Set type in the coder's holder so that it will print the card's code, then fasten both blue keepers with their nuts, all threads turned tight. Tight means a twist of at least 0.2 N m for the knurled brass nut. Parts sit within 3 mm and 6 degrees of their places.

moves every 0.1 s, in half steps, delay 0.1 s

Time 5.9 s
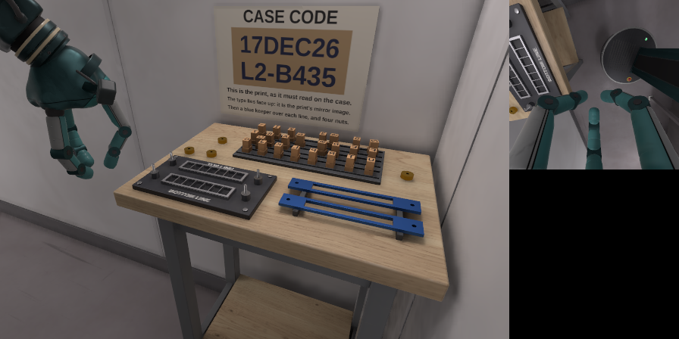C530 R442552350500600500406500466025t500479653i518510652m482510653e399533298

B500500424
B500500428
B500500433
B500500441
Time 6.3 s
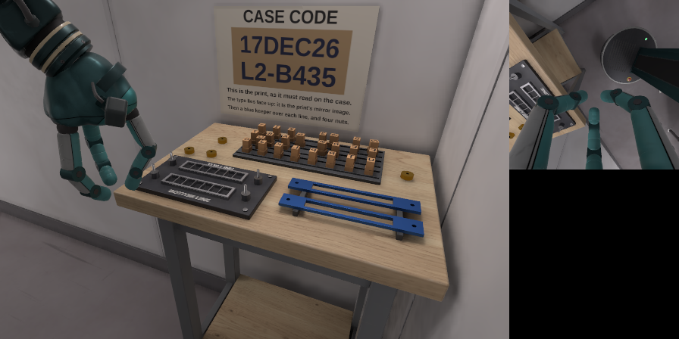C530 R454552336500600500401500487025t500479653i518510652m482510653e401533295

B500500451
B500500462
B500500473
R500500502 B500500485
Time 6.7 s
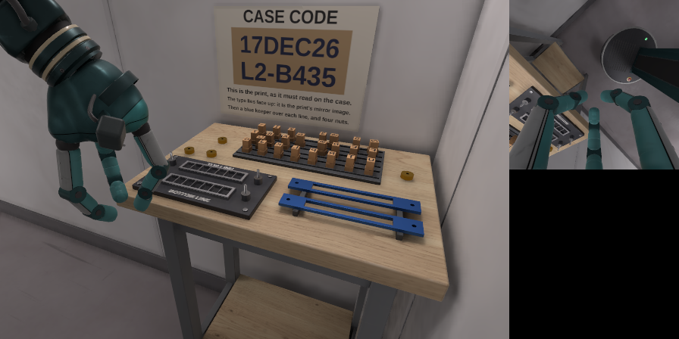C530 R459552328500600500400500499025t500479653i518510652m482510653e401533293

B503500496
B512500501
R502500502 B525500501
B538500500
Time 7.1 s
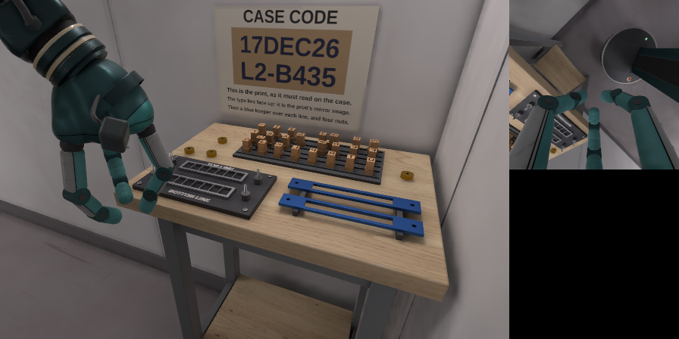C530 R463551328501600500400501500025t500479653i518510652m482510653e406533294

B548500500
B557500500
R504502501500500502500 B562500500
R500500500 B564500500
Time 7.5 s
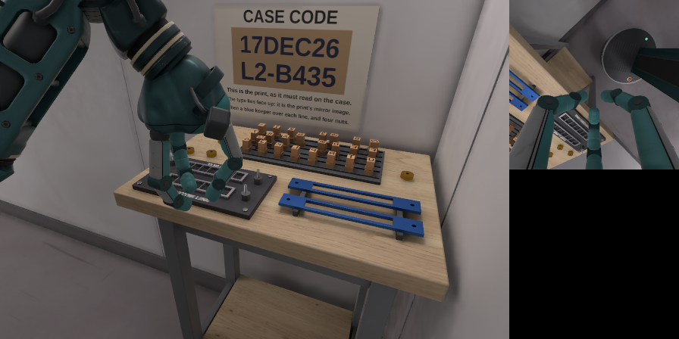C530 R487552335500600500400500500025t500479653i518510652m482510653e429533301

B563500500
B559500499
B553500499
B544500500
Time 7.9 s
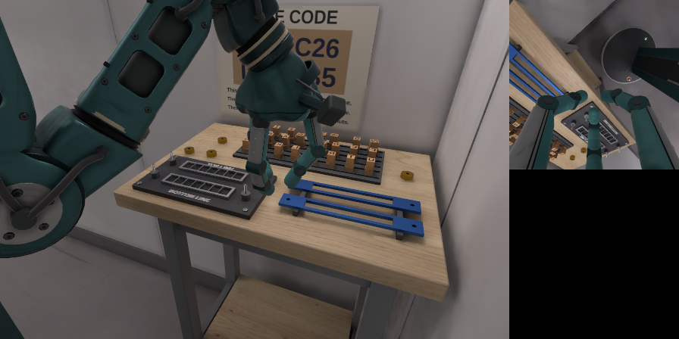C530 R511552343499600500400499500025t500479653i518510652m482510653e453533309

B533500500
B520500500
B507500502
B500500510
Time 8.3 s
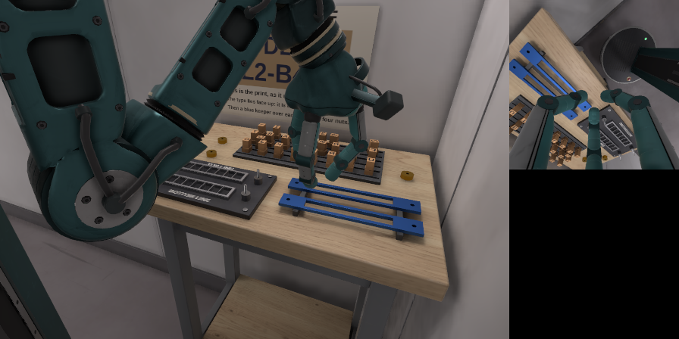C530 R521552346499600500400499500025t500479653i518510652m482510653e462533312

B499500524
B499500540
B500500553
R503502504 B500500563
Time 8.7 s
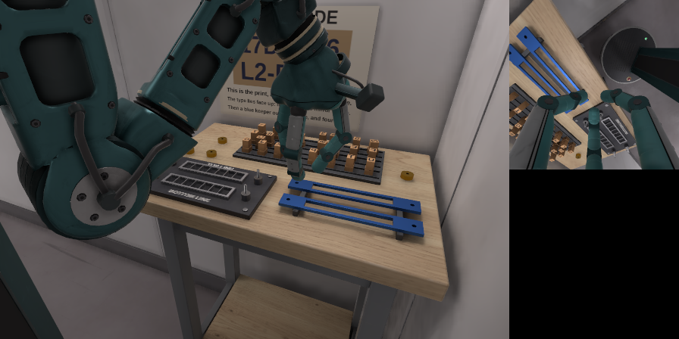C530 R515551353500600500401500490025t500479653i518510652m482510653e461533313

B500500570
B500500573
B500500572
B500500569
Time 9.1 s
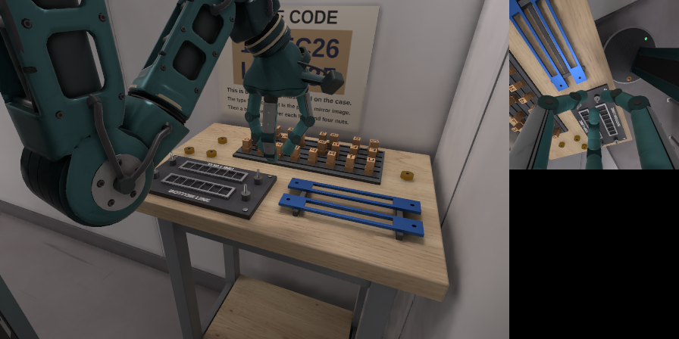C530 R504552367500600500405500469025t500479653i518510652m482510653e460533317

B500500562
B500500552
B500500539
B500500524
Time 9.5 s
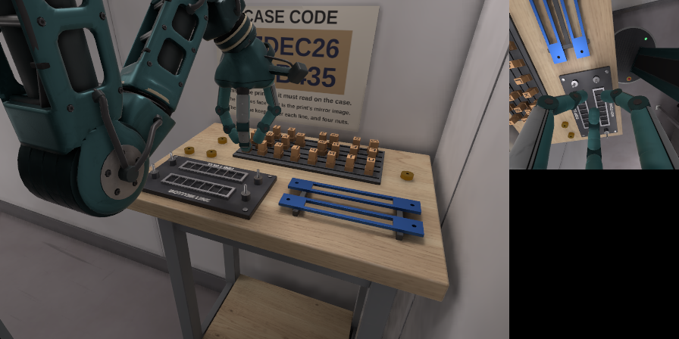C530 R494552376500600500411500454025t500479653i518510652m482510653e458533319

R500498498 B500500509
hold
R502500498
hold
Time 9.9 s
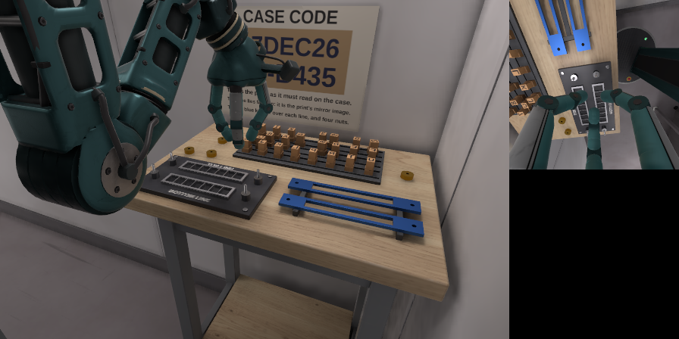C530 R493551376500600500412500453025t500479653i518510652m482510653e458533319

hold
hold
R502504514500508500500t500499500i501501500m499501500
R508510535500516500500
R514518564500530500500
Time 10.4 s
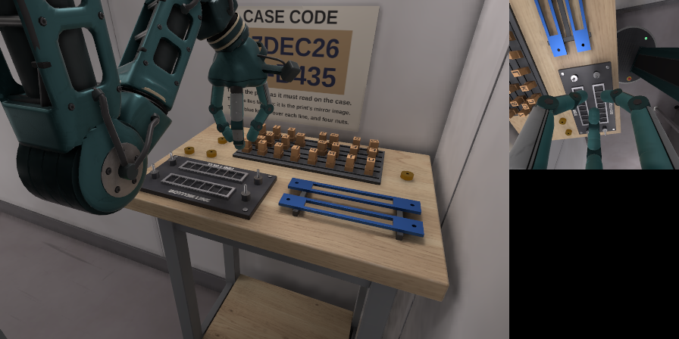C530 R493552378500600500410500456026t500479653i518511652m482511653e459533322

R519526589500544500500t500499500
R523530606500552500500
R522532612500554500500
R522532612500554498500
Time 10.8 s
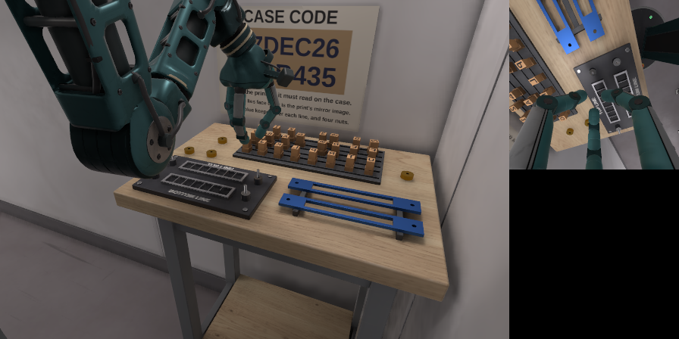C530 R497558398499600500401499487027t500478653i519511653m481511653e465531343

R522532610500554498500
R522530608500552498500
R521530600500548500500
R515526573502536500500
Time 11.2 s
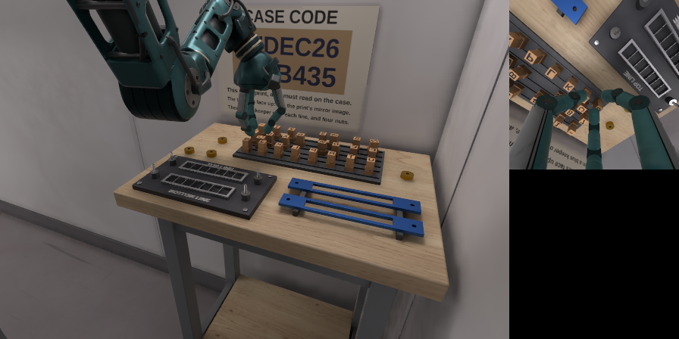C530 R502565421500600499403500526027t500478653i519511653m481511653e470520366

R510520544502524500500
R504514519
R501508504
hold
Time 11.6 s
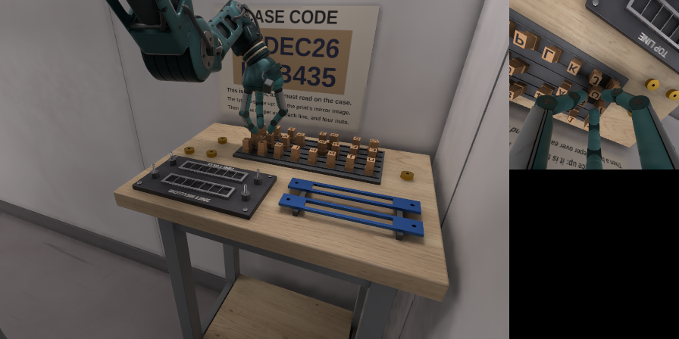C530 R503568430500600500408500540027t500478653i519511653m481511653e472515373

hold
hold
R500504500
R498508500
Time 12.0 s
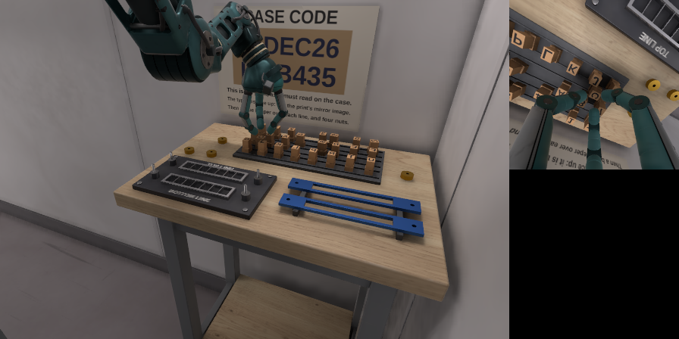C530 R503569430500600500408500540027t500478653i519511653m481511653e472515373

R498516500
R498522500
R498524498500502498500
R500520500t500503500i497499500m503498500
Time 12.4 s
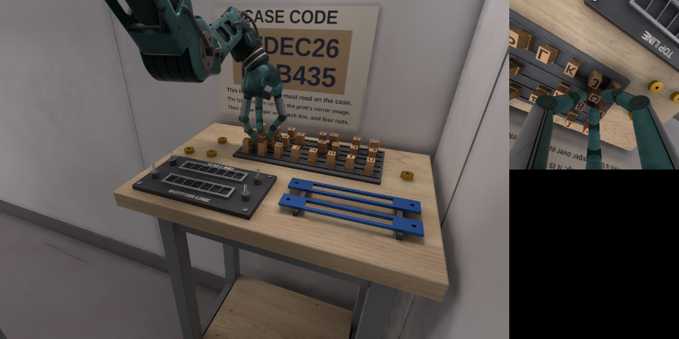C530 R503572430500600500408500540027t500478653i519511653m481511653e471515372

Rt500509500i493496500m505497500
Rt500508500i491495500
Ri495497500m505497500
Rt500502499i498499499m503498499
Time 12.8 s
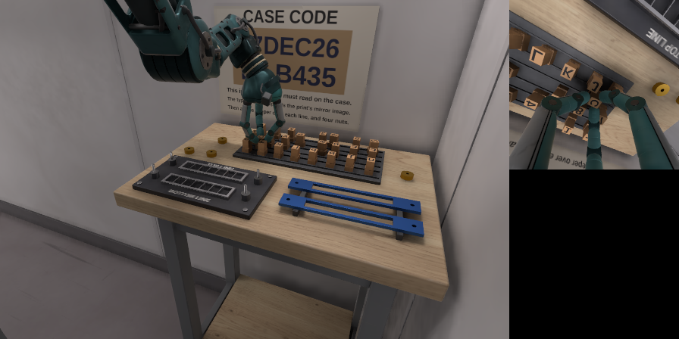C530 R503574430501600500409500541017t500485653i514508654m484509653e471515373

Rt500505497i494497496m507496496
Rt500508495i489494493m511494493
Rt500506497i491495495m509495495
hold
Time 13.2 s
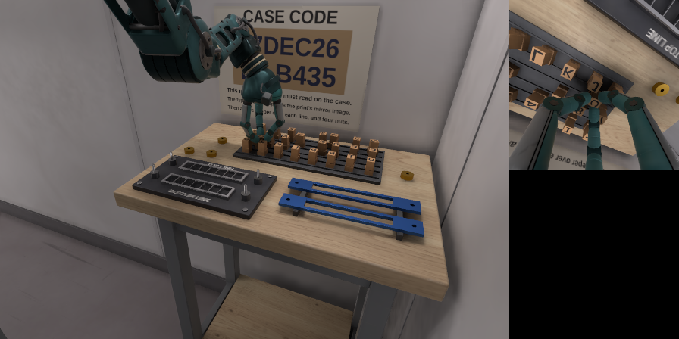C530 R503574430501600500409500541014t500486652i514508652m486508652e471515373

hold
R500488500t500505498
R500476500
R500466500
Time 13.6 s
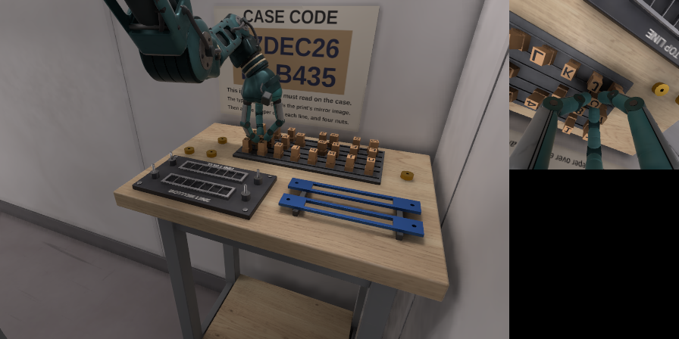C530 R503573430501600500409500540015t500486652i514508652m486508652e471515373

R500464500
R500468500
R498474498500498502500
R489478491500486502500
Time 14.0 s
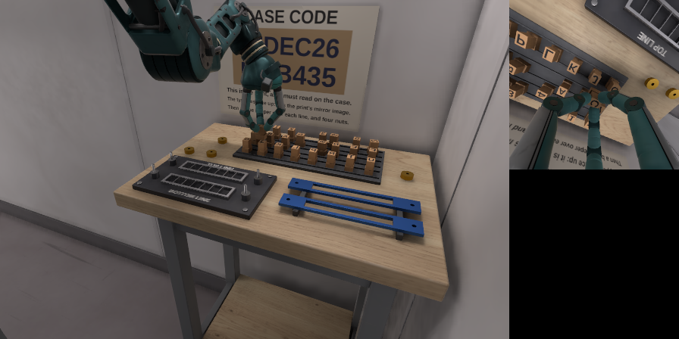C530 R503566430501600500409500540015t500486652i514508652m486508652e471515373

R477480479498468500500
R458486464498442500500
R444494450500422502500
R437500441500412502500
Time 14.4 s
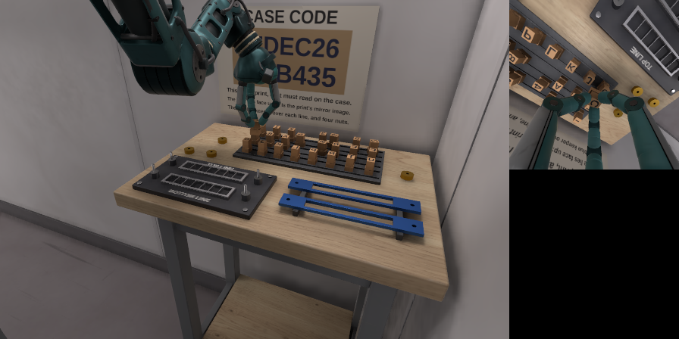C530 R497562424500600499401500510015t500486652i514508652m486508652e466523361

R433500439500408502500t500506497i490495495m510495495
R435500441500406502500t500507497i489494494m511494495
R437500443498406502500
R439502446498410502500i489494494m511494494
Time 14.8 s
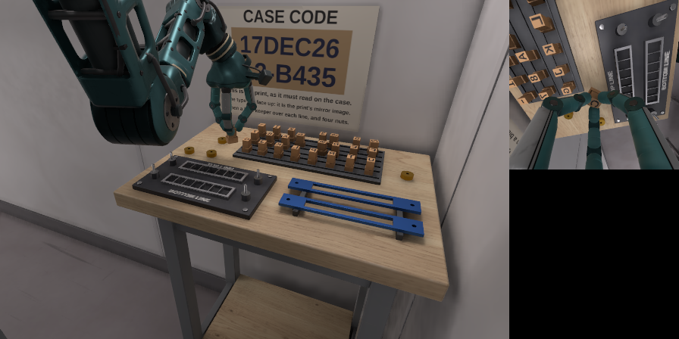C530 R483562411500600499416499445014t500486652i514508652m486508652e461531340

R442502448500418502500i489494494
R455502460500438502500
R473504474500460502500
R489506489500480502500t500506497i490495495m509495495
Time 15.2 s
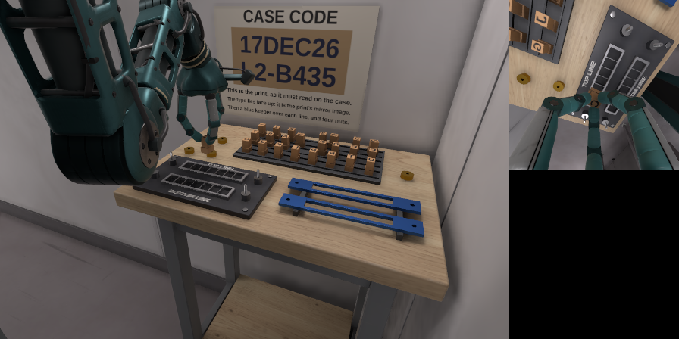C530 R472562401500600498456498410014t500486652i514508652m486508652e459533327

R498506498t500504498i492496496m508496496
hold
hold
hold
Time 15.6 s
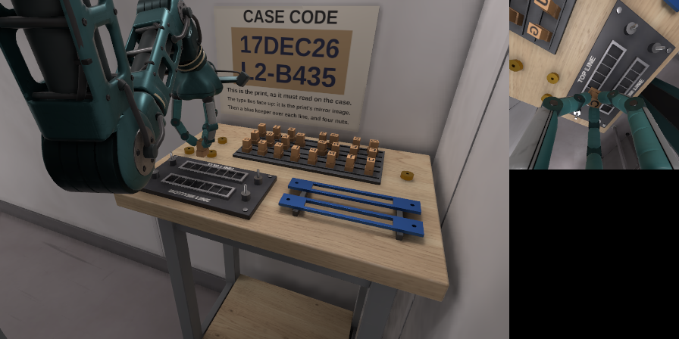C530 R471563401500600498461498408015t500486652i514508652m486508652e459533326

R500504498
R500510500
R500522500502502500500
R500532500
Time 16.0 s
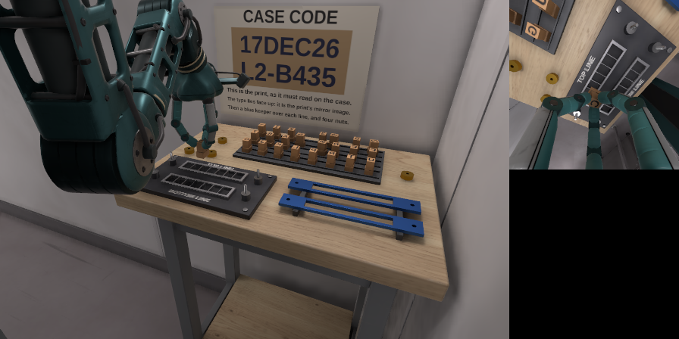C530 R471565401500600498461498408015t500486652i514508652m486508652e459533325

R500536498
R500536498
R500528500
R500516500
